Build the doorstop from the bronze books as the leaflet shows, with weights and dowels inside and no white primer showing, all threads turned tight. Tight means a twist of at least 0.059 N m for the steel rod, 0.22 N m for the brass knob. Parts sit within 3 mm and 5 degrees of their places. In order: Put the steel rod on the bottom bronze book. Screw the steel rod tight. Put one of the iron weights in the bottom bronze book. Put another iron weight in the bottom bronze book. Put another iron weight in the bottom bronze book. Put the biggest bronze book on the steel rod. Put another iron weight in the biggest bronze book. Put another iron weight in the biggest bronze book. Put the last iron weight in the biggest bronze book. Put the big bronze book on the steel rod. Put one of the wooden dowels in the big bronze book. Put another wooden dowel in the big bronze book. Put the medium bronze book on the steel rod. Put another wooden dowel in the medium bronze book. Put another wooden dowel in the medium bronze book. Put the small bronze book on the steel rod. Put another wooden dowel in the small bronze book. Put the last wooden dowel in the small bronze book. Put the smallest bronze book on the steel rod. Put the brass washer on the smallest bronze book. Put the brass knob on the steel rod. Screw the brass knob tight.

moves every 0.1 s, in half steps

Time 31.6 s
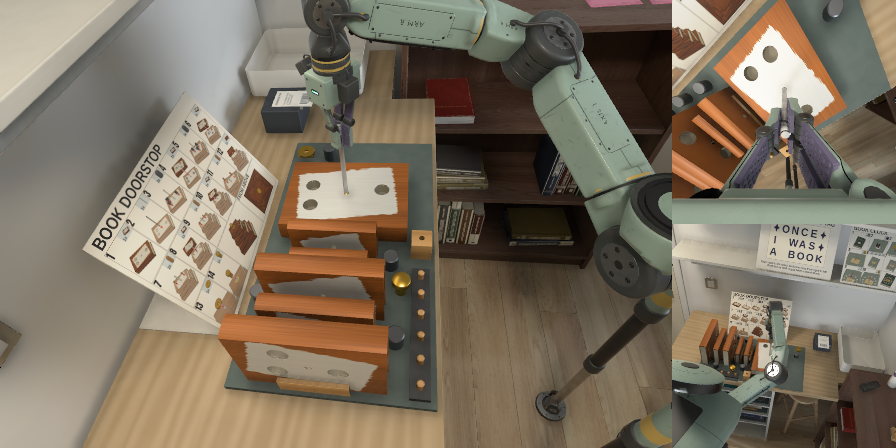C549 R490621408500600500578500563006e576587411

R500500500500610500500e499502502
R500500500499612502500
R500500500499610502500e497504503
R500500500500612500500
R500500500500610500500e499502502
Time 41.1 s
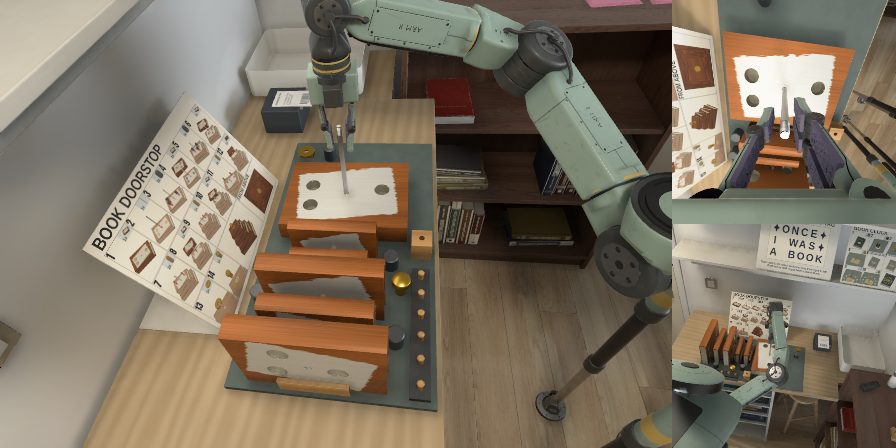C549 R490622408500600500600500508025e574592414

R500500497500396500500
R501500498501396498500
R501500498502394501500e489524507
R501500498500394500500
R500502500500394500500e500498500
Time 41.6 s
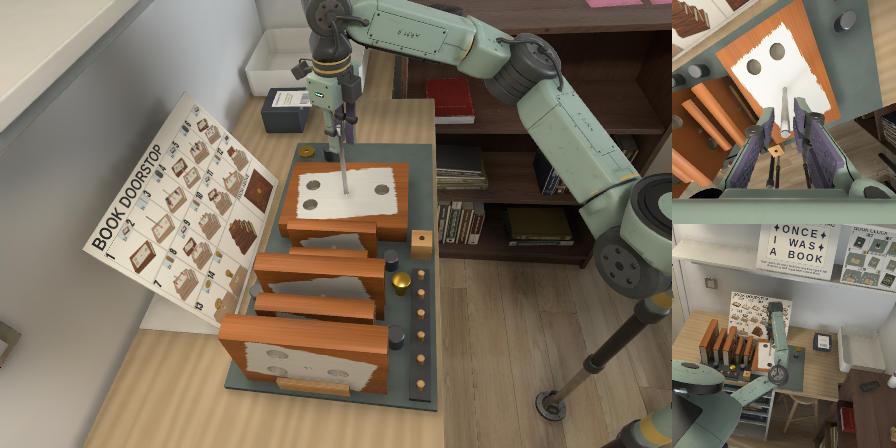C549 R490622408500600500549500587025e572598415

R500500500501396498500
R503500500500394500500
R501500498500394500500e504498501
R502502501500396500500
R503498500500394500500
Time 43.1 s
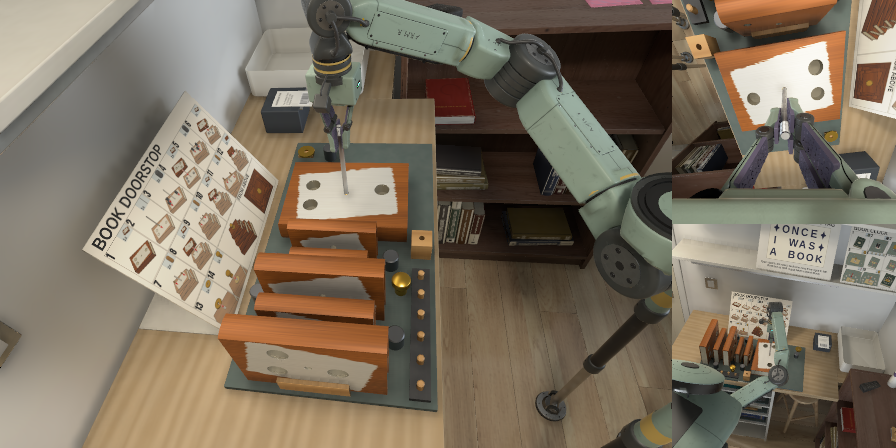C549 R490622408500600500404500528007e572598416

hold
R501498498500544500500
R501498498500590500500
R500498497500606500500
R498498499500608500500
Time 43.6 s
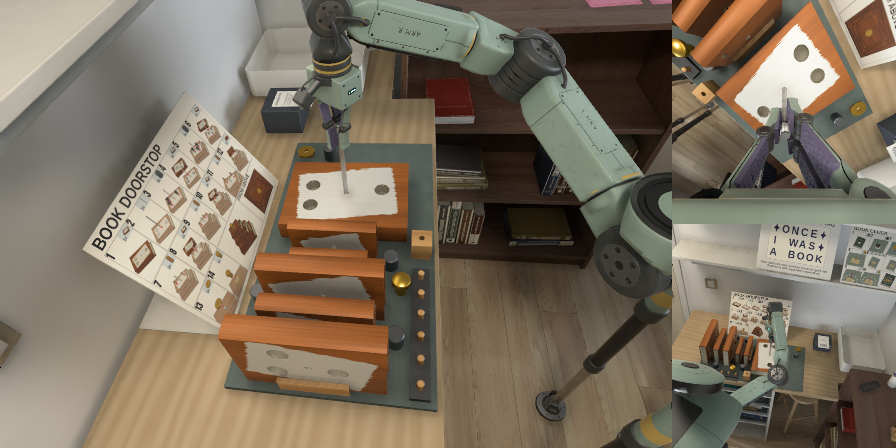C549 R490622408500600500438500578006e573596415

R498498499500608500500
R498498499500610500500
R498498499500610500500
R500498500500606500500
R500498500500608500500
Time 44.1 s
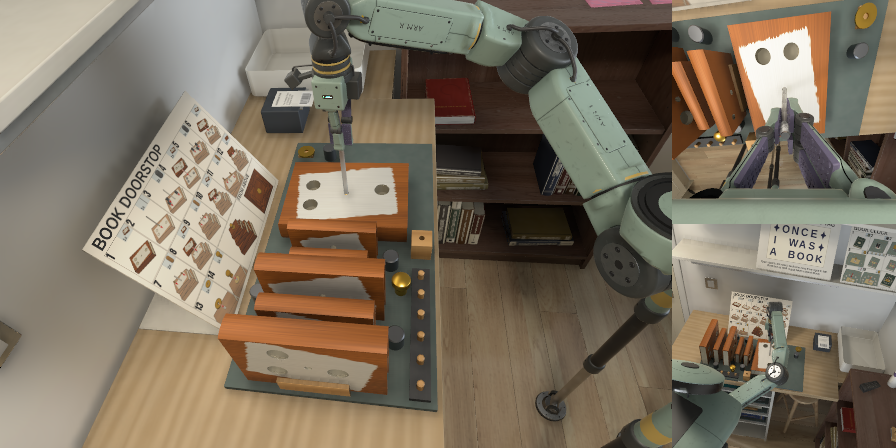C549 R490622408500600500533500595006e575590413

R498498499500608500500
R498498499500610500500e501490496
R500498500500606500500
R500498500500608500500e500502500
R500498500502610501500
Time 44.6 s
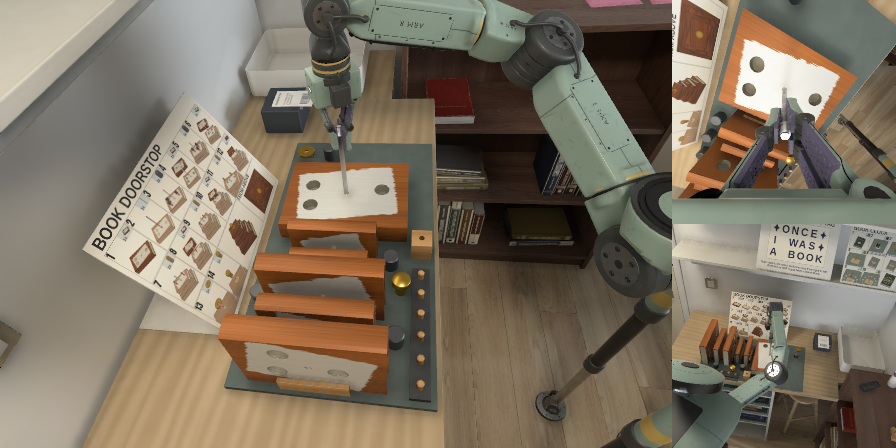C549 R490622408500600500597500523008e576587412

R500498500502610501500e500502500
R500498500500610500500e499504502
R500498500500608500500e498498499
R500498500502610501500e500500500
R500496500502608501500
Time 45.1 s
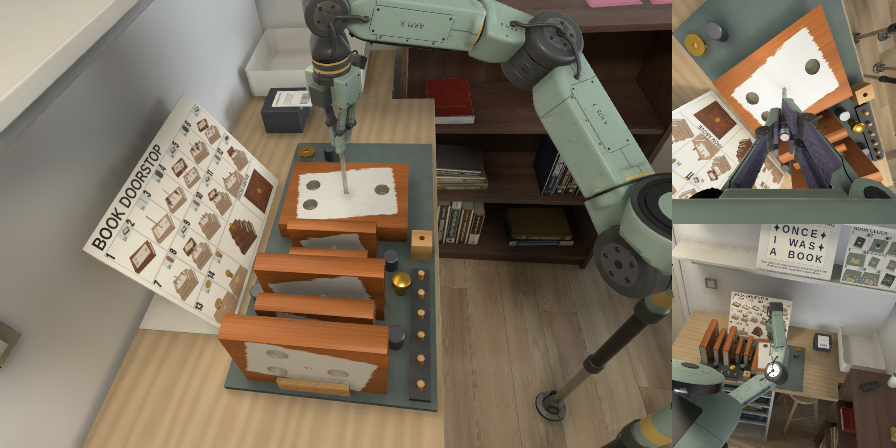C549 R490622408500600500571500430008e576588412

R500496500500604500500
R500496500500564500500
R500496500503524500500
hold
hold
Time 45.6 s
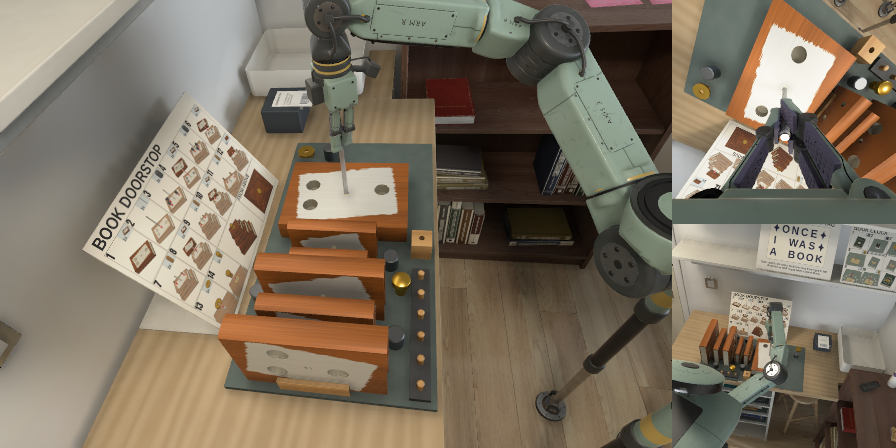C549 R490622408500600500539500408007e577585410

R500496500500500500520
hold
hold
hold
hold
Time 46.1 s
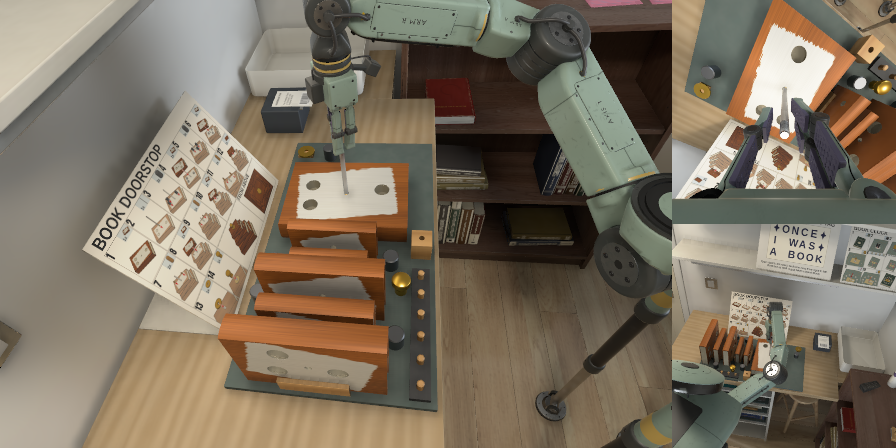C549 R490621408500600500539500408028e577585410

hold
hold
hold
hold
R500480500
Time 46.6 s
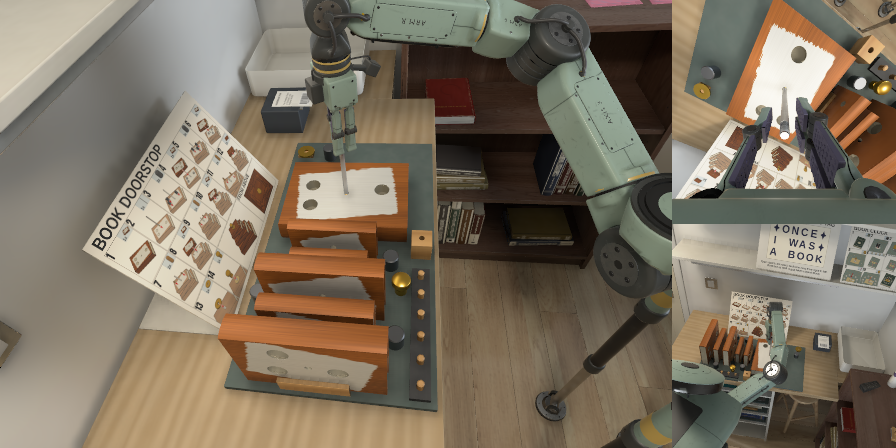C549 R490621408500600500539500408030e577585410

R495462496500500500511
R476470475500496500500
R452492451500492500500
R437514435501490498500
R429526426500488500500
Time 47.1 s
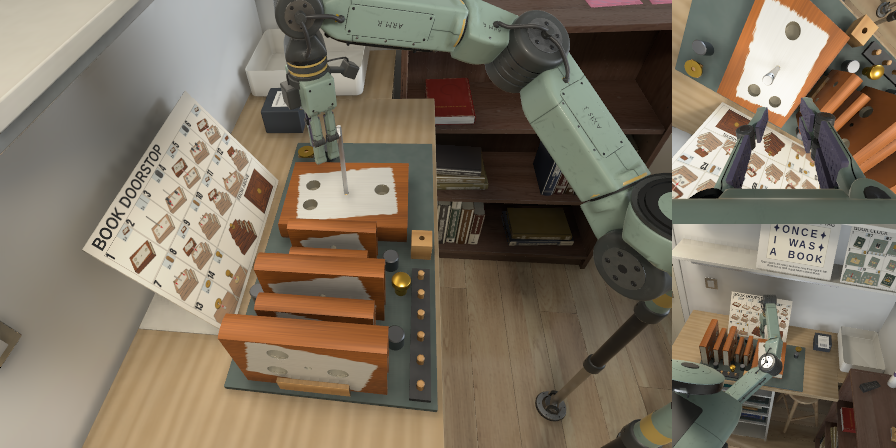C549 R479618398501600500545500411041e567584404

R427530425500488500500
R427532425502490501500
R425536424502490501500
R429540426500488503500
R435552431499488502500
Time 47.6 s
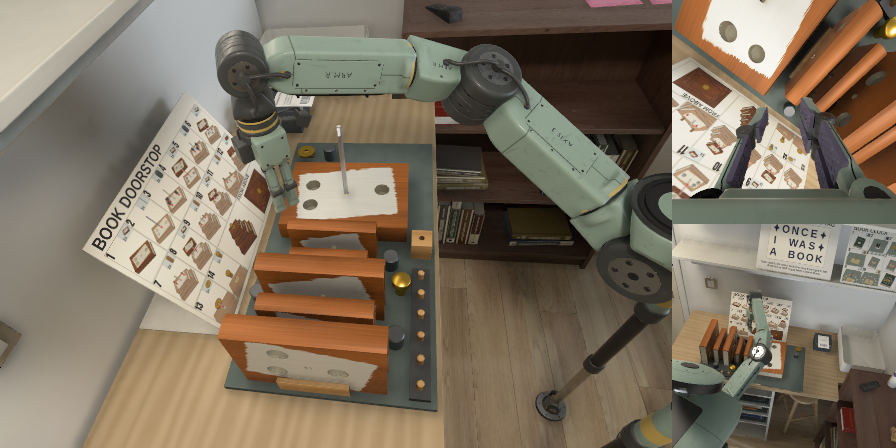C549 R460628378501600500554500416041e547589393

R443568443499488502500
R459588459499488502500
R475594477502488501500e481548510
R488580490502490501500
R495564496499494502500
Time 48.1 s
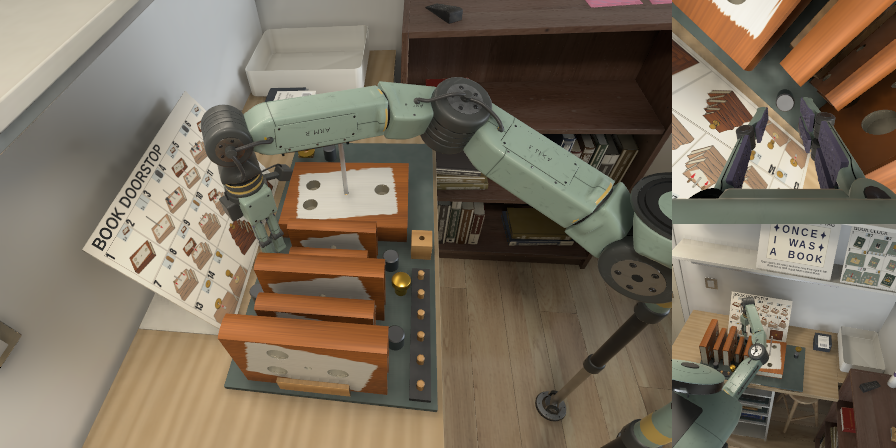C549 R451649370501600501562500422041e538601390

R500540500499496502500
R502522501
R502510501
R502506501
hold
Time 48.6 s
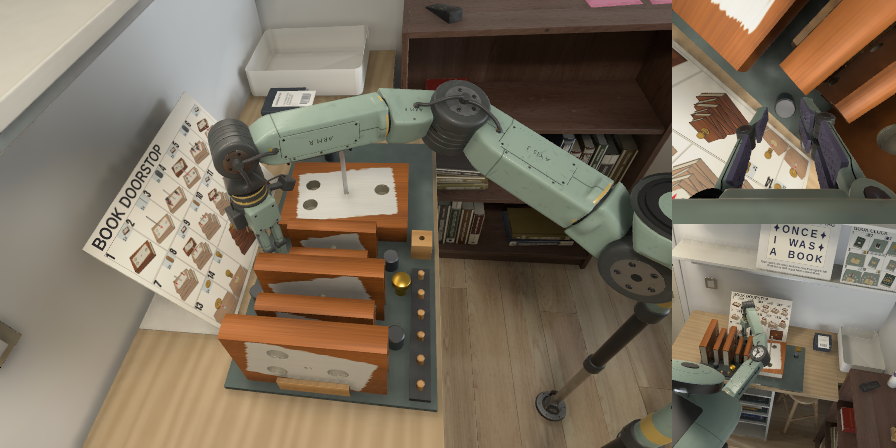C549 R452654370500600500563500422041e539603392

hold
R501514498
R501528498
R500532500
R500526500
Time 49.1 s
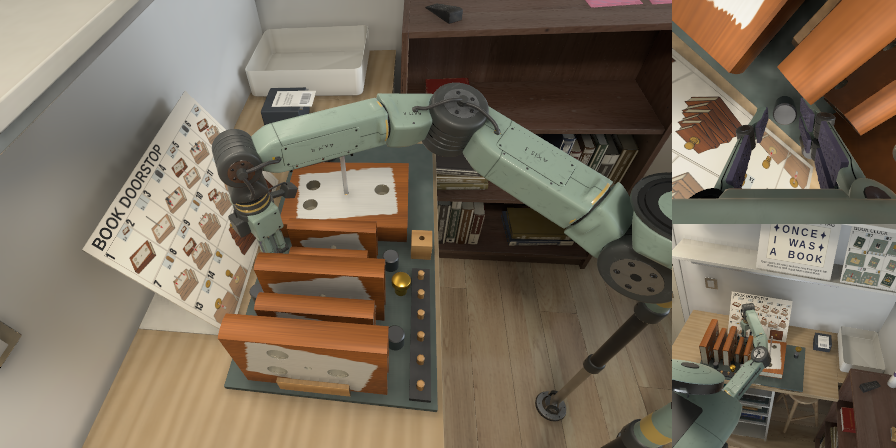C549 R452660370500600500563500422041e539605393

R501514498
hold
hold
R500500500500500500460
hold
hold
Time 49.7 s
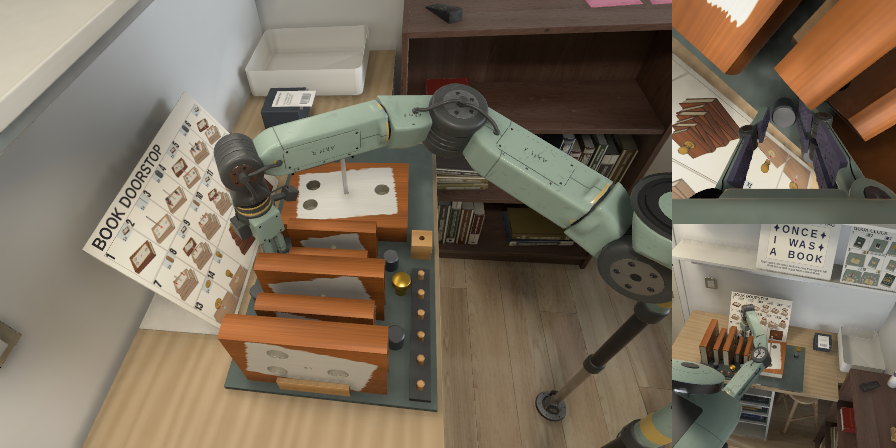C549 R452661370500600500563500422034e539606394

hold
hold
hold
hold
hold
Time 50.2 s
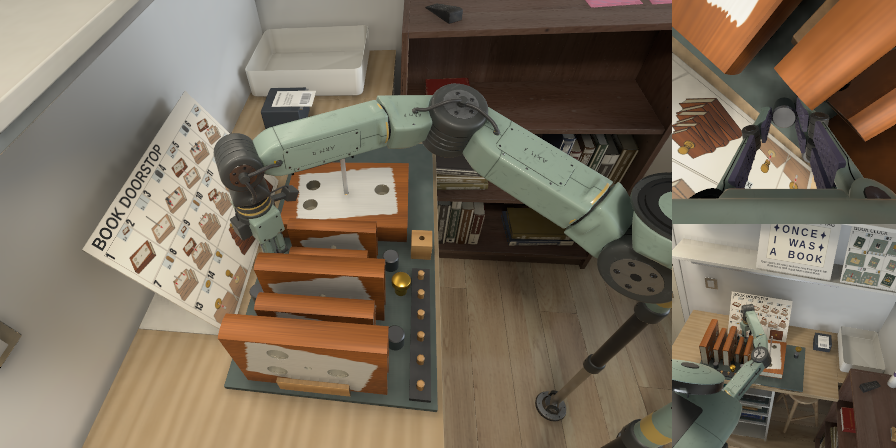C549 R452661370500600500563500422031e539606394

hold
hold
R500478500
R500454500500502500500
R500428500500506500500
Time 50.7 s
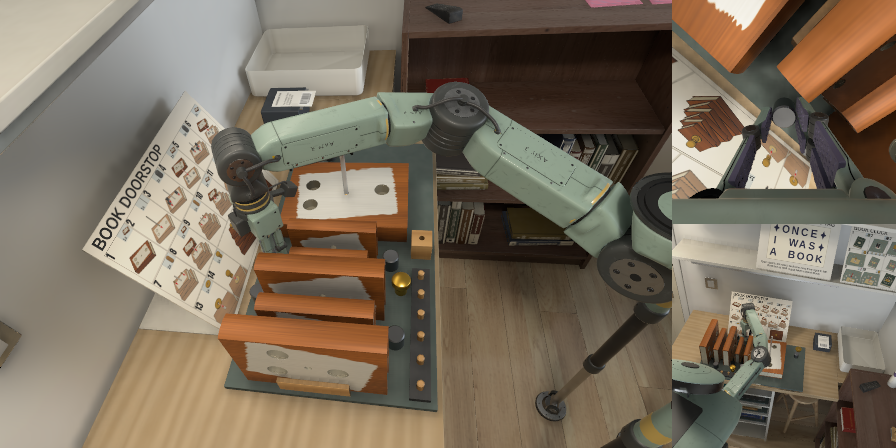C549 R452657370500600500563500422031e539604393

R499410504500510500500
R499408523500512500500
R499416543500514500500
R496446569500514500500
R496480590502514501500
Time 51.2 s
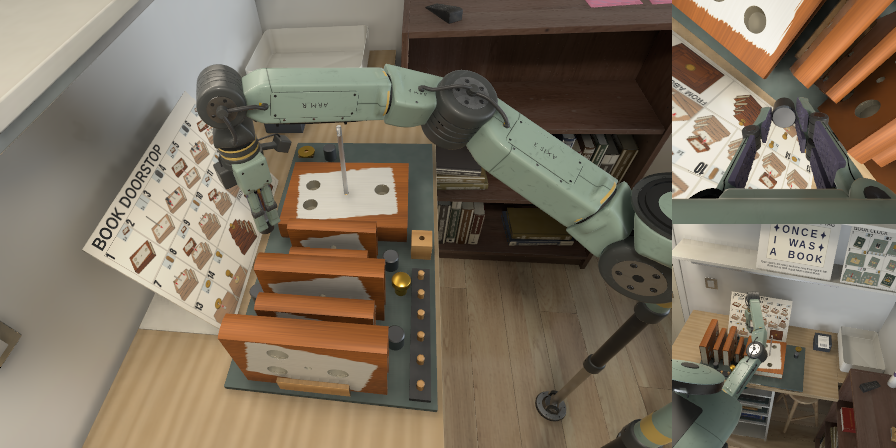C549 R451635378500600500553500415031e539596387

R503506601502514501500
R516518601500512500500
R535520593500512500500
R550520587503512500500
R562518576500512500500
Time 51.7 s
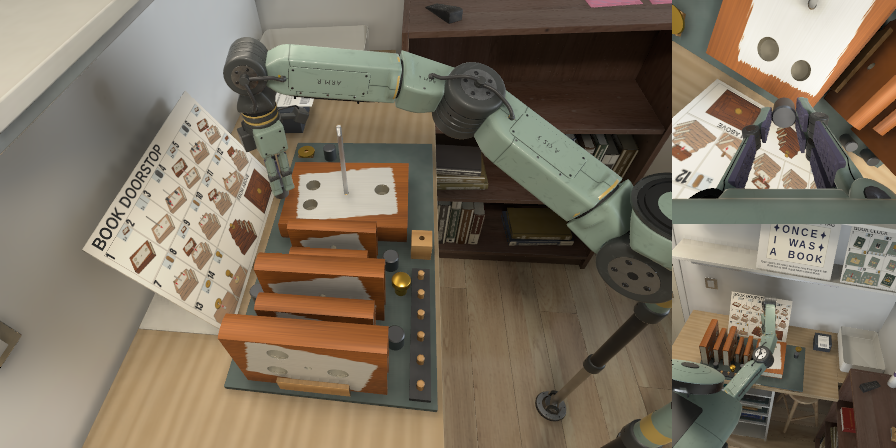C549 R458640404500600500543500410031e546598398

R567516567500512500500
R556514551500510500500
R539512532498506499500
R522508518
R512506510
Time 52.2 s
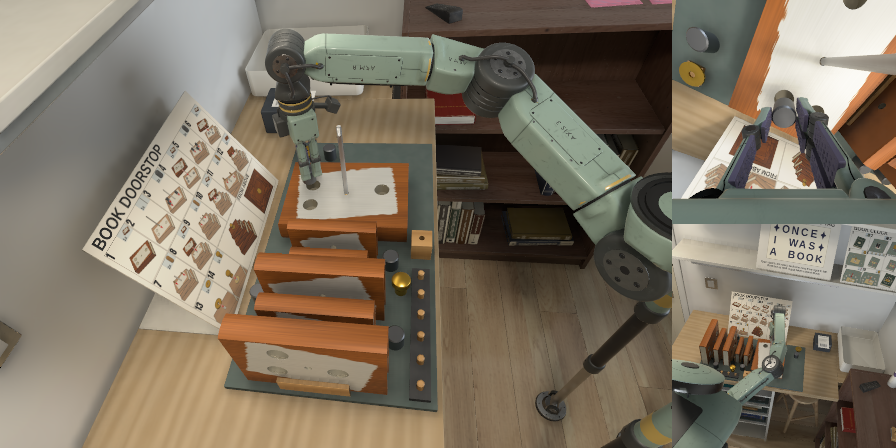C549 R471644416500600500536500407031e560598409

hold
R502502501
hold
hold
hold
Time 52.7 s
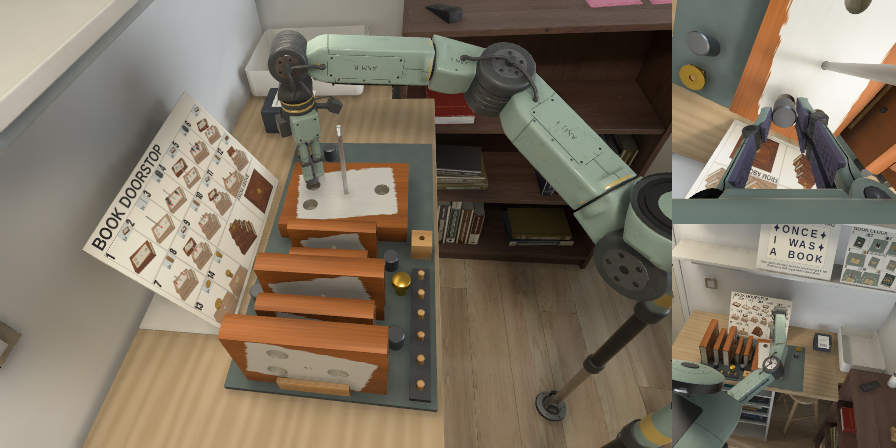C549 R471644416500600500536500407031e560598409

R501512498
R504524498
R504528498
R503524500500502500500
R502528501
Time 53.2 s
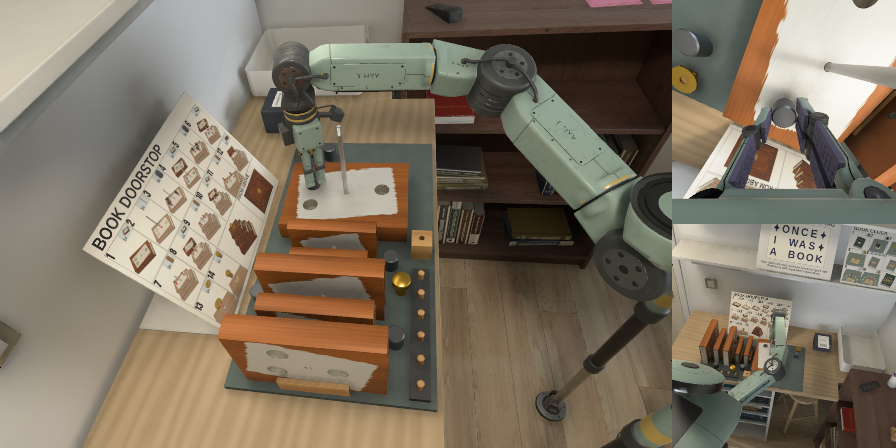C549 R472650416500600500536500407031e562600411

R500530500500500500510
R501520498
hold
hold
hold
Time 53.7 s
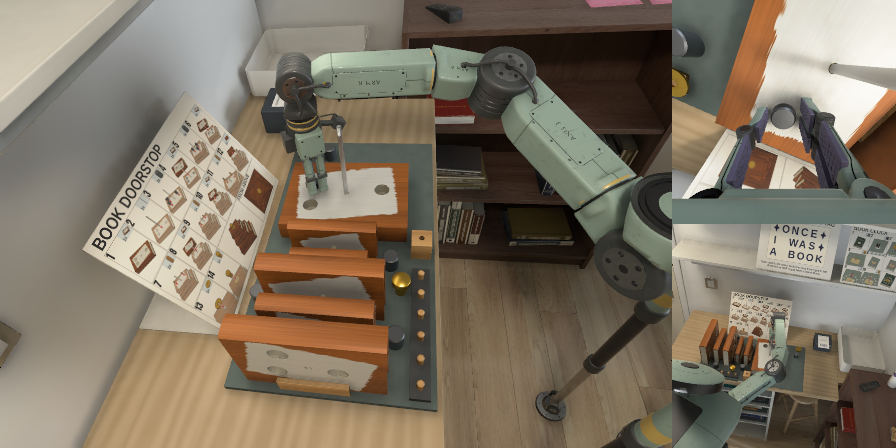C549 R472654416500600500536500407041e562601412

hold
R500478503500502500500
R502458510500506500500
R508456538500518500500
R514470571500528500500
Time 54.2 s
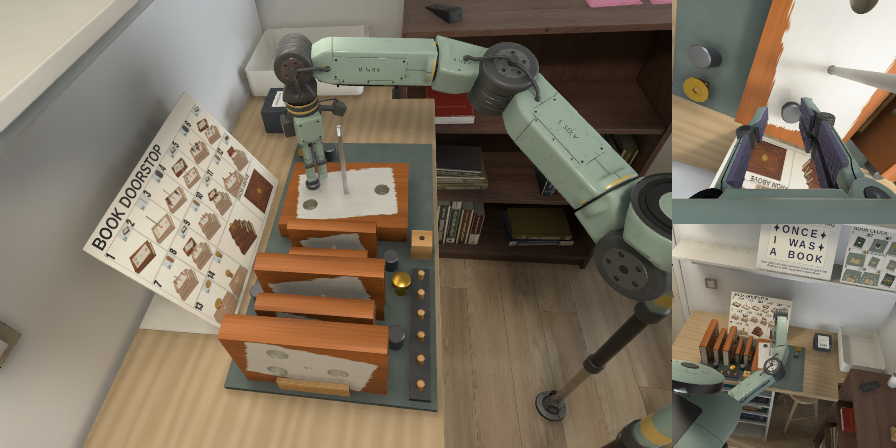C549 R473646422500600500527500404041e562599411

R519494593500530500500
R520516599500530500500
R520526602500530500500
R518528598501528498500
R515526579503522500500
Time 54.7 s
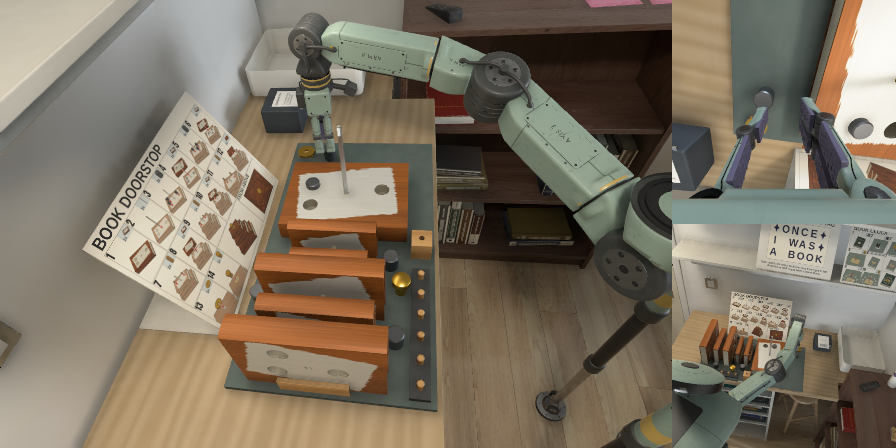C549 R479651448501600499500499400041e561603412

R510522554502514501500
R508514532502508501500
R503510518
R501506508
R500504503
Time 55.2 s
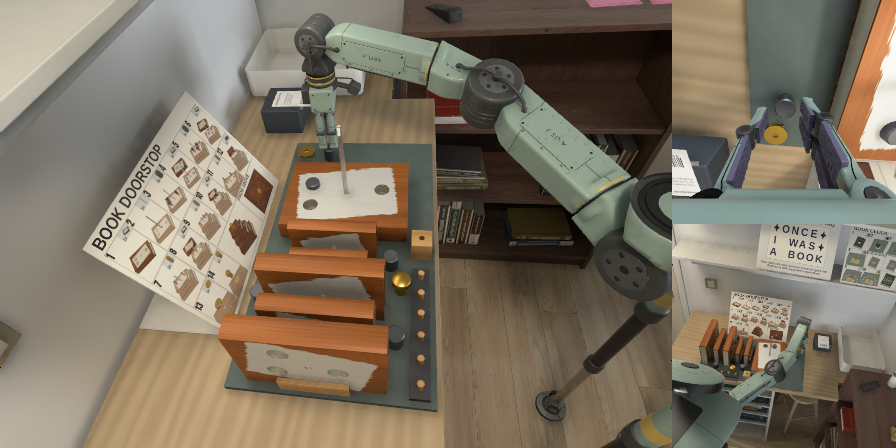C549 R480654454500600500495500400041e559607412

R500502500
hold
hold
R498516499
R497530497
R497532497
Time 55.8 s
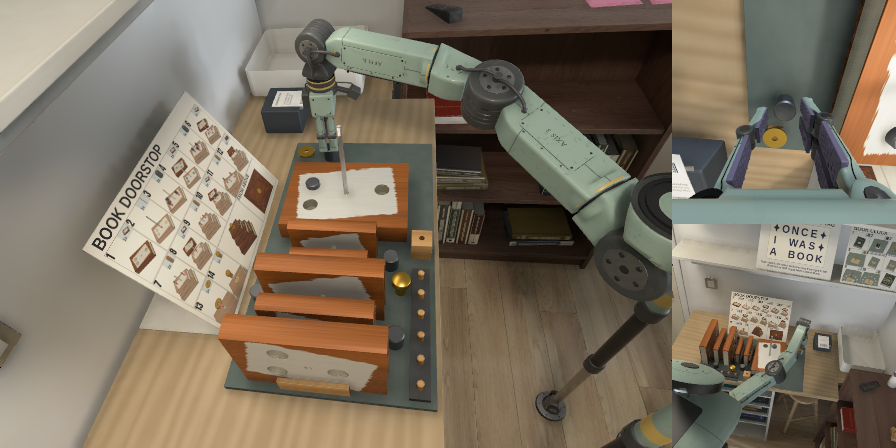C549 R480657454500600500495500400041e560608413

R498526499
R500514500
hold
hold
R498500499500500500460
